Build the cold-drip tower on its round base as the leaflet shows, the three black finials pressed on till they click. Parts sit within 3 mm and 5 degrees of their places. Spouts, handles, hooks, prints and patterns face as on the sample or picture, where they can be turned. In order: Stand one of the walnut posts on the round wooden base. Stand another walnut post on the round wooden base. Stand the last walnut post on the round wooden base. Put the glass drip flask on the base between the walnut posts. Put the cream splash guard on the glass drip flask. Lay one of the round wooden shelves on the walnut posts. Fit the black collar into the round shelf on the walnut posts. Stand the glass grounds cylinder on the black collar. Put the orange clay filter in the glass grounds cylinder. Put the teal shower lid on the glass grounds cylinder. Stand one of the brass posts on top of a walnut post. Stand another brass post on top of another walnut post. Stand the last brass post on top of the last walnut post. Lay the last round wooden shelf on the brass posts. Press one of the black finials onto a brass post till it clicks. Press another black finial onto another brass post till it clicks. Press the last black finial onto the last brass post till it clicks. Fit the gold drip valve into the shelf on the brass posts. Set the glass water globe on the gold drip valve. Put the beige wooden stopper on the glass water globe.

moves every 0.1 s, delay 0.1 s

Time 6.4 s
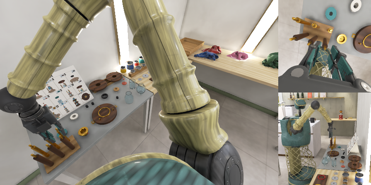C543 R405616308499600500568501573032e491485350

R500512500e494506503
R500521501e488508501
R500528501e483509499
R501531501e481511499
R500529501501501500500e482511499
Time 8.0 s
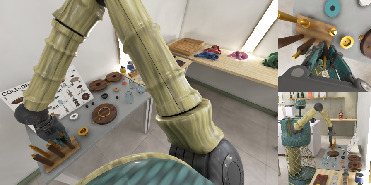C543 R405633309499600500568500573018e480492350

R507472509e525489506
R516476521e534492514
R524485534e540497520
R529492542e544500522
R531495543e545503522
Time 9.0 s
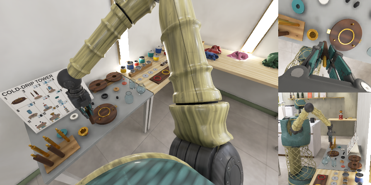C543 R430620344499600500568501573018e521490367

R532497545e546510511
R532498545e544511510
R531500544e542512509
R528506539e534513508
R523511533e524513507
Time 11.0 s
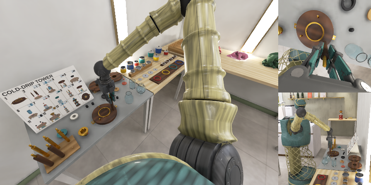C543 R452629375499600501568500573018e551502377

R500508500
R500509500
R500510500
R500511500
R500511500e497506504
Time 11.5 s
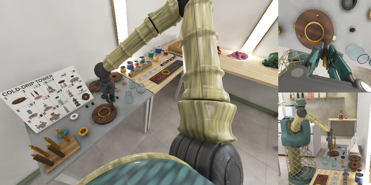C543 R452631376499600501568500573018e549502378

R500511500
R500500500
hold
hold
hold
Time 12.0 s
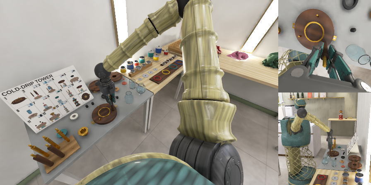C543 R452632375499600500568500573018e549503378

R500500500
hold
R500500500500500500514
R501500500
hold
hold
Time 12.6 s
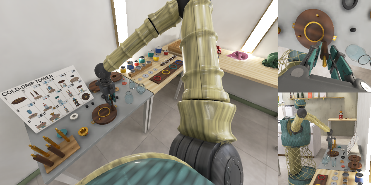C543 R452632375499600500568501573032e549503378

hold
R499495499
R500488499
R500475499
R500463500e516487489
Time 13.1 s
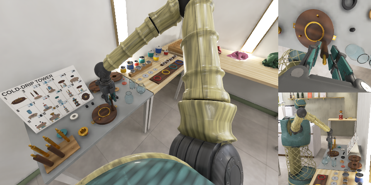C543 R452630375499600500568500573032e550502377

R499459498e516487489
R497463496e512488490
R488472486e497487490
R479481472e480485491
R471490461e466484491
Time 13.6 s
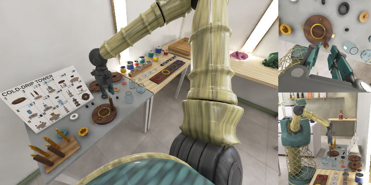C543 R451612374499600500568501573032e556495372

R467497456e458484490
R466501454500500500500e454487489
R466502455e454488489
R466502455e453490488
R466502455e453491486
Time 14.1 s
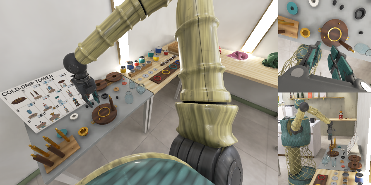C543 R433609350499600501568500573032e534487366

R466502455e454492484
R466502454e454494482
R466502454e454495480
R466502455e455497479
R466502455e456498478
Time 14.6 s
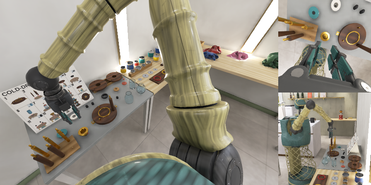C543 R415610325500600501568500573032e508482356

R466502455e456500477
R468505457e458502477
R471509461e461504479
R479511473e470506485
R489512486e481506492
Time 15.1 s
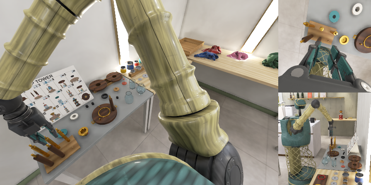C543 R398612302500600501568500573032e485482343

R496509496e491504498
Re497502500
hold
hold
R500505500
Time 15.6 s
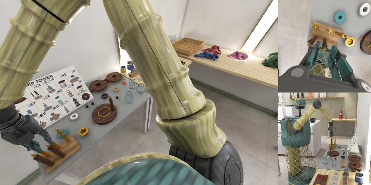C543 R395616298499600500568500573032e479484341

R500512500
R500521500e488508499
R500528500e485511499
R501531501e482513499
R501529500e483512498
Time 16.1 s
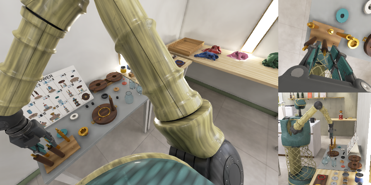C543 R395626299499600500568500573032e475487340

R500521500e487508497
R500513499500500500468e491506498
R500506500e496502499
Re498501499
R500501500
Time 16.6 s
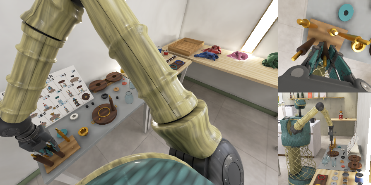C543 R395634299499600500568500573018e469491340

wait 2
R500500500
R500495500
R500487501
R501474503e518490505
R503463507e527487509
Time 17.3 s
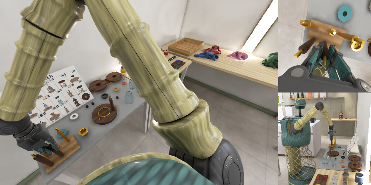C543 R395631299499600500568500573018e470490340

R506456514500498500500e535485512
R508454521e539487516
R509454525500498500500e541489517
R509457527501497500500e539491515
R509465525
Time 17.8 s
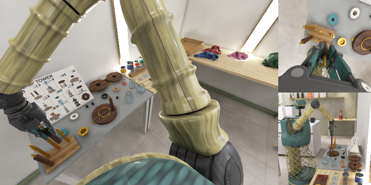C543 R399607309498600500566501575018e489483346

R508475523500498499500
R508489523500498499500
R509501527500498499500e516507515
R512510535500497500500e518512521
R515514543500496500500e521515524
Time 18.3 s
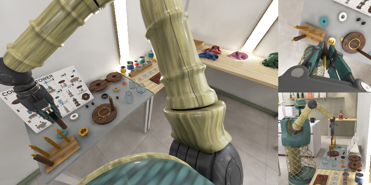C543 R404599323499600500563500578018e503482354

R517515548500495500500e523516524
R516515548501495500500e524517523
R516516548501496500500e523518522
R517516548501496500500e523518520
R517515549500496500500e523518520
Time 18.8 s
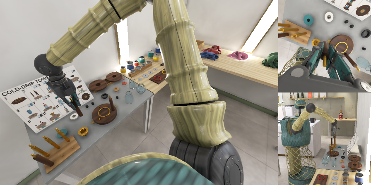C543 R413608349499600500556500583018e516491367

R517516548500496500500e522518519
R516516547501495500500e520519517
R516518546501495500500e518520516
R514521541501496500500e514519514
R511523533501498500500e508517512
